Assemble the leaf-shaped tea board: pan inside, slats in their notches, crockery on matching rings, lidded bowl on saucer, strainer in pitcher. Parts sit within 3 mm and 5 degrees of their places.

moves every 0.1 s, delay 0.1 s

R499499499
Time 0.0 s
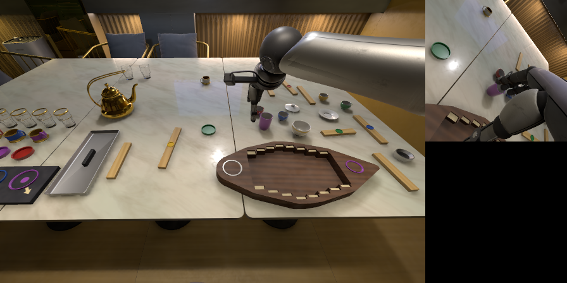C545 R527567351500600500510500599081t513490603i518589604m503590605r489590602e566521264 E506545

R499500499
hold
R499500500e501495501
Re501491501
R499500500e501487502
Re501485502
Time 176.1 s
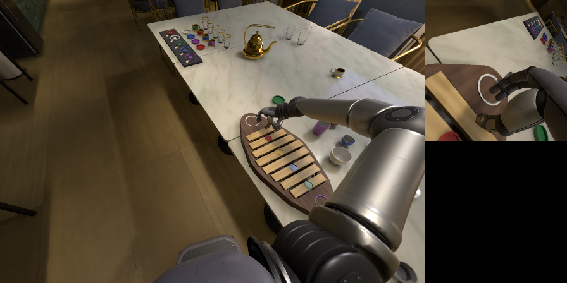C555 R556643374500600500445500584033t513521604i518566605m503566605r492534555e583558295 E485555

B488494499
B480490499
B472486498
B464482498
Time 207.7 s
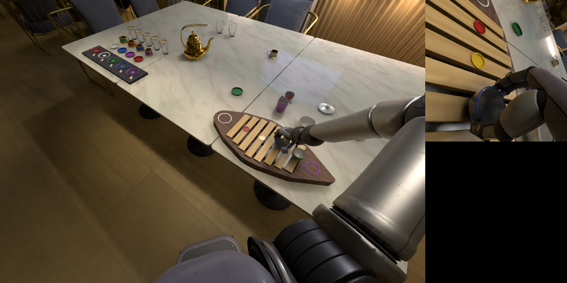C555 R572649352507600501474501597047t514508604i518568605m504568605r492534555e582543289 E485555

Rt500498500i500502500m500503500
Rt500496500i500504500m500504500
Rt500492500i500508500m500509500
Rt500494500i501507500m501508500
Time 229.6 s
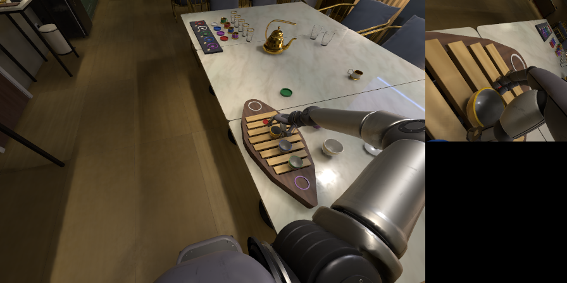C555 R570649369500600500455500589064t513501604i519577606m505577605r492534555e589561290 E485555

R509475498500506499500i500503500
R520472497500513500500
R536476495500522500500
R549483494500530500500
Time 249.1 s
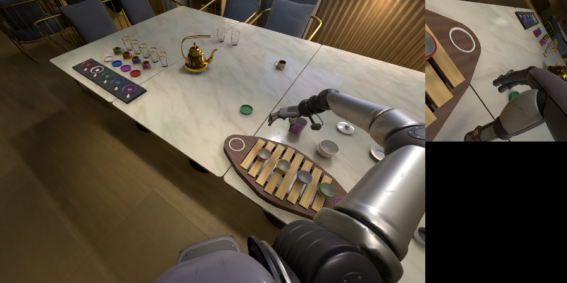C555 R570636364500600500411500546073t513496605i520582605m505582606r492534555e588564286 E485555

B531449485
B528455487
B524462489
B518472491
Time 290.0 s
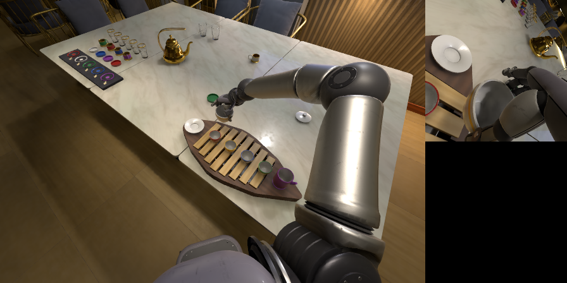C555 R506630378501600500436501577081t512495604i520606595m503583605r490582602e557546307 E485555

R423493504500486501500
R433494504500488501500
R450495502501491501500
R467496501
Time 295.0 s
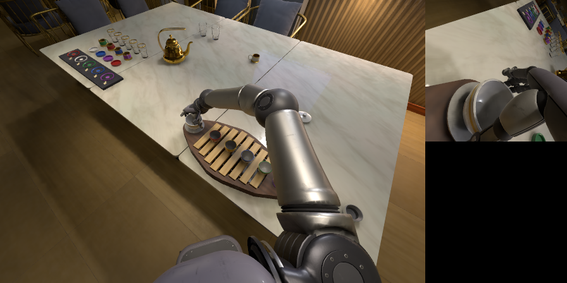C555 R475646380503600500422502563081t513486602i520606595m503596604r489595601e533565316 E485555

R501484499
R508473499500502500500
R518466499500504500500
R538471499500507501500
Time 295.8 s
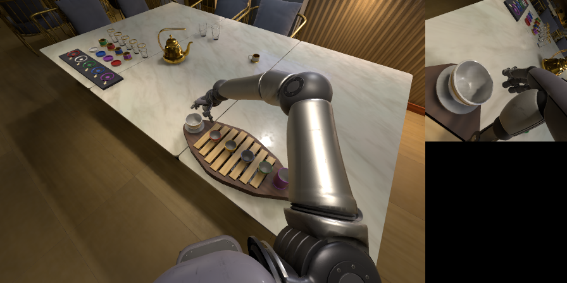C555 R491635381502600500429501570081t513486602i520606595m503596604r489595601e545553313 E485555

R579492498500515500500
R579492498500515500500e546492480
R579492499500515501500e546497479
R579493499500515501500
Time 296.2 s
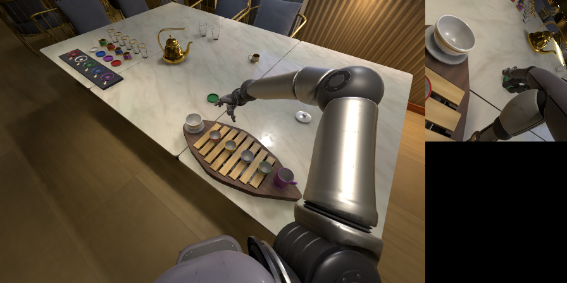C555 R516632381501600500441500581081t513486602i520606595m503596604r489595601e559548307 E485555

R578493499500514501500
R573493499500513500500
R566494499500512500500
R550495499500509500500
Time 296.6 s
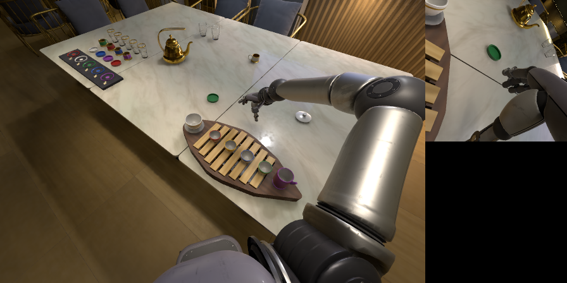C555 R541630381500600500455500589081t513486602i520606595m503596604r489595601e573548300 E485555

R536496499500507500500
R523497499500505500500
R515497500
R509498499
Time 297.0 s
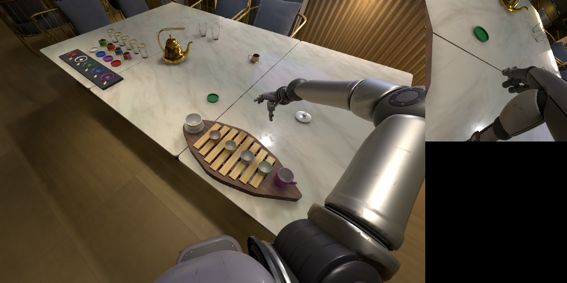C555 R555629381499600500463499593081t513486602i520606595m503596604r489595601e578549296 E485555

hold
hold
hold
hold
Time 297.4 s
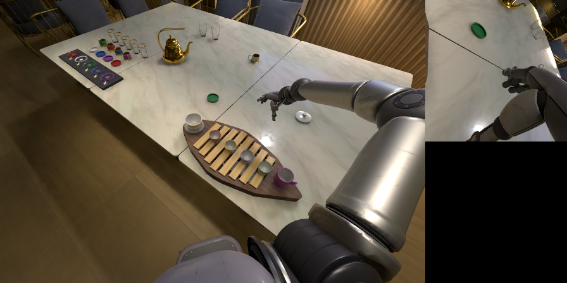C555 R558629381499600500464500593081t513486602i520606595m503596604r489595601e580550295 E485555

B499499501
B494497505
B487493510
B481489515
B475485520
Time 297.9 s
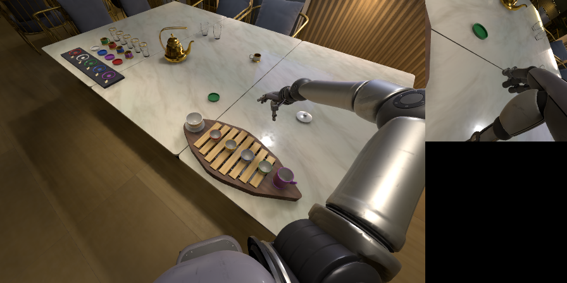C555 R558629380500600500464500593081t513486602i520606595m503596604r489595601e580550294 E485555

B468481524
B463477529
B458474533
B454472537
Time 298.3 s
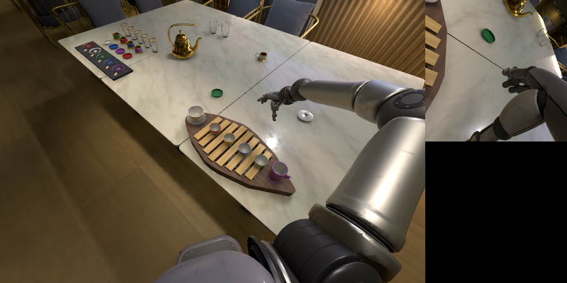C555 R558629380500600500464500593081t513486602i520606595m503596604r489595601e580550295 E485555

B450469540
B447467543
B444465545
B441464547
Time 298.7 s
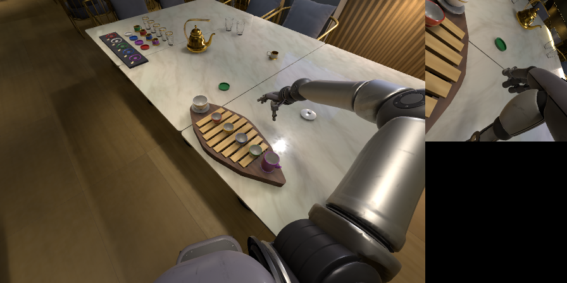C555 R558629381500600500464500593081t513486602i520606595m503596604r489595601e580550295 E485555

B440462548
B440462548
B440462548
B440462548
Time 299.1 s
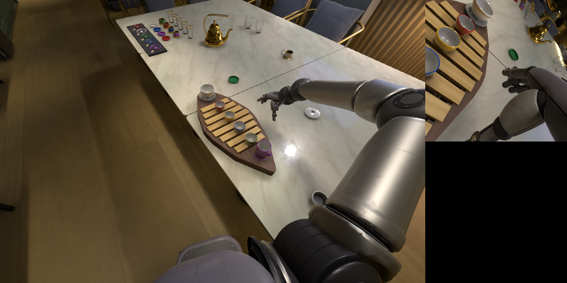C555 R558629381499600500464499593081t513486602i520606595m503596604r489595601e580550296 E485555

B441463547
B443465545
B446466543
B450468541
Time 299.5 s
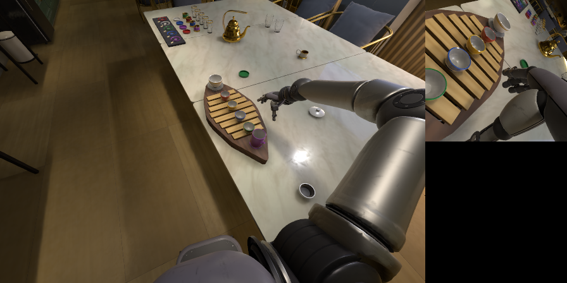C555 R558629381499600500464499593081t513486602i520606595m503596604r489595601e579550296 E485555

B454471538
B458474534
B462477530
B467481525
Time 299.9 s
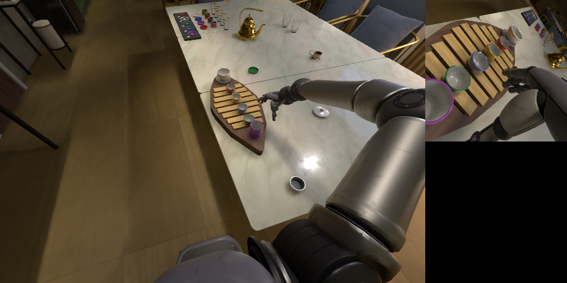C555 R558629381499600500464499593081t513486602i520606595m503596604r489595601e579550296 E485555

B473485521
B480488516
R498500501 B487492511
B493496506
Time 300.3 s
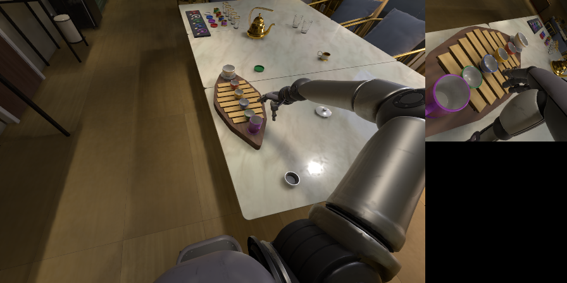C555 R558629381499600501464499593081t513486602i520606595m503596604r489595601e579550296 E485555

B497497502
B499493502
B498486504
B496477506
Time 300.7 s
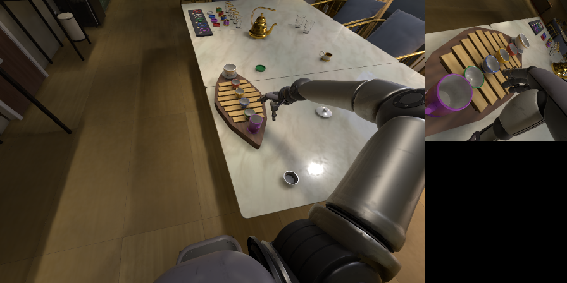C555 R558629381500600500464500593081t513486602i520606595m503596604r489595601e580550295 E485555

B493469508
B492462510
B491456512
B491450514
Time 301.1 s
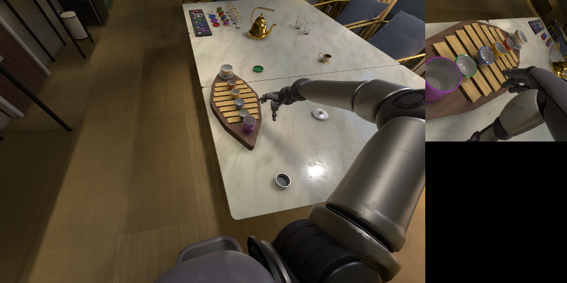C555 R558629381500600500464500593081t513486602i520606595m503596604r489595601e580550295 E485555

B490445515
B489440516
B488437517
B488434519
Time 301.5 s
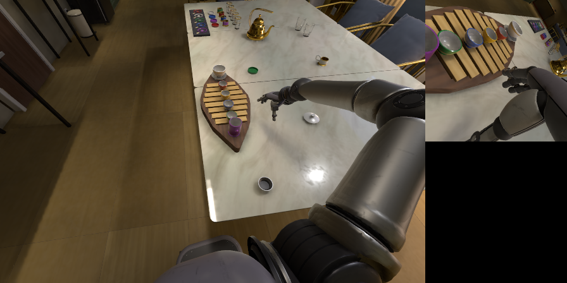C555 R558629381500600500464500593081t513486602i520606595m503596604r489595601e580550295 E485555

B488432519
B487430519
B487430519
B487431519
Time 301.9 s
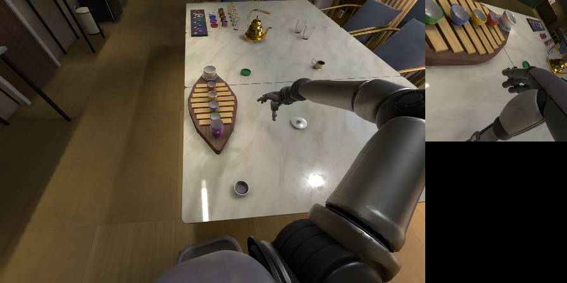C555 R558629381499600500464500593081t513486602i520606595m503596604r489595601e580550295 E485555

B488432519
B488435518
B489438517
B489442516
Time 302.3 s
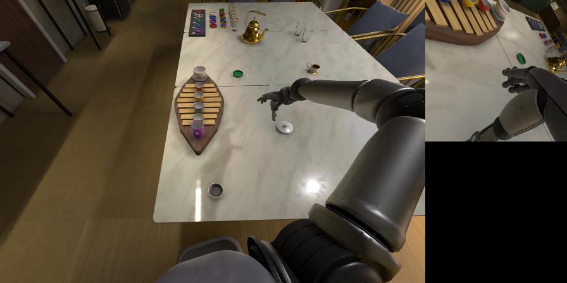C555 R558629381499600500464499593081t513486602i520606595m503596604r489595601e579550295 E485555

B490447515
B491453513
B492459511
B493466509
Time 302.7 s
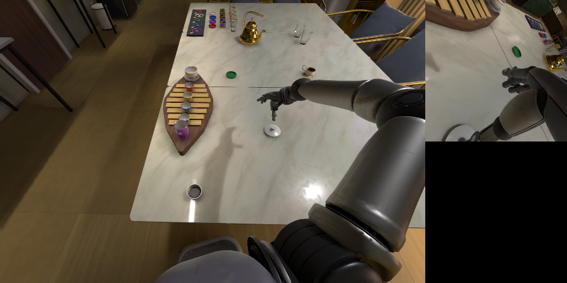C555 R557629381499600500464499593081t513486602i520606595m503596604r489595601e579549295 E485555

B495473507
B497480505
B498488504
hold
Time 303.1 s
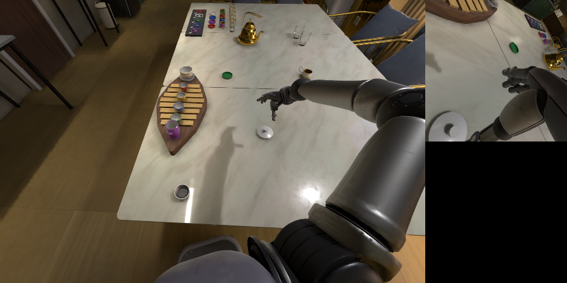C555 R557629381499600500464499593081t513486602i520606595m503596604r489595601e579549295 E485555

hold
hold
hold
hold
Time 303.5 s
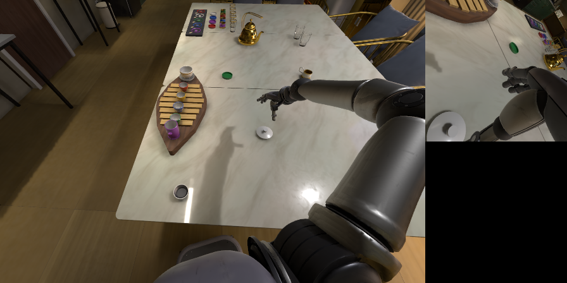C555 R558629381500600500464499593081t513486602i520606595m503596604r489595601e580549295 E485555

hold
hold
R499500499t500503501i500498501m502495501r500496501
R503507499t500517503i500474510m502485501r500457495
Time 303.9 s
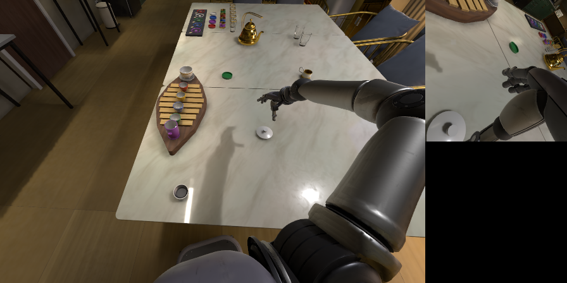C555 R558629381499600500464500593081t513486602i520606595m503596604r489595601e579550295 E485555

R508517498t500519503i500472510m502483501r502439468
R514531497t500516501r502449453
R517543497t500510500i500485501m500488500
R515550497500501499500t500507500i500489500m500488500
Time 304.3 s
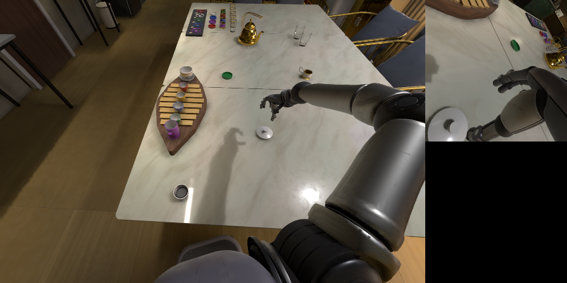C555 R560633381499600500464500593064t513503605i520580605m505580605r491536575e581553296 E485555

R511551498t500507500i500490500m500488500
R505544498t500506500i500496500m500495500
R502535498t500500499i500495500m500495500
R501521499t500502500
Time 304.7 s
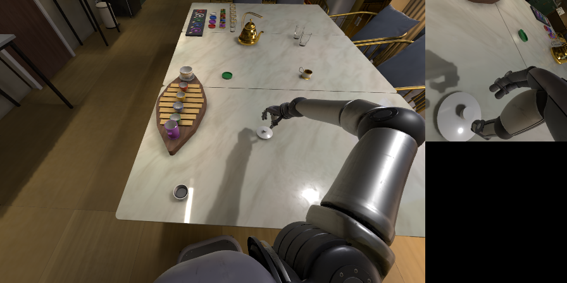C555 R564649380500600500464500593044t513512605i520568606m505567606r491534556e581563298 E485555

Ri500498500r500500499
R500503499t500512498i500494499m500494498r500500498
Rt500503500i500498500m500498500r500500499
Rt500499500i500499500m500501500
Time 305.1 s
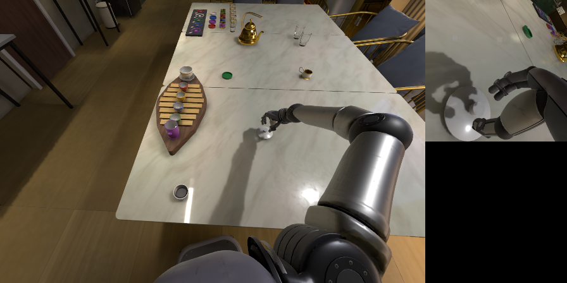C555 R564655380500600500465500594037t513515605i520565605m505564605r491534555e581567299 E485555

Ri500502500r500500501
R499500499
R499506500
R499512500
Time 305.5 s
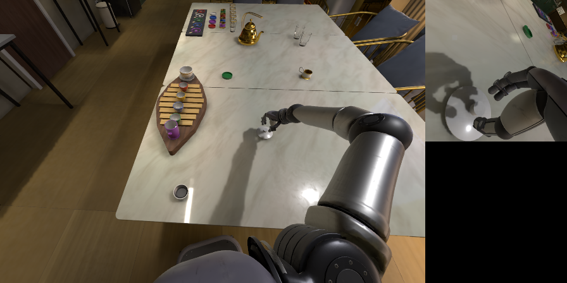C555 R564655380500600500465500594037t513514605i520564605m505564605r491534555e581567299 E485555

R499517500
R499517500
R499512499
hold
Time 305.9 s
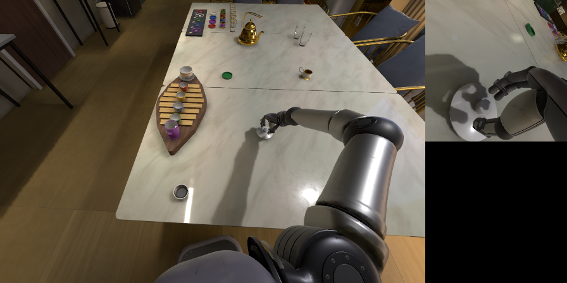C555 R564660380500600500465500594038t513514605i520564605m505565605r491534556e580571300 E485555

hold
hold
hold
Rt501512500i498495501m498495501
hold
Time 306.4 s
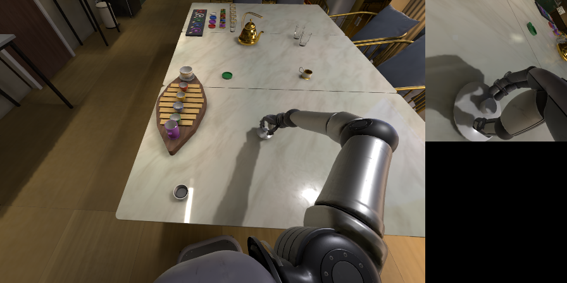C555 R564661380500600500465500594038t513514605i520564605m505565605r491534556e580572300 E485555

Rt501511500m498494501
Ri500494500m499493500
Ri500493500m500493500
Ri500493499m500493499
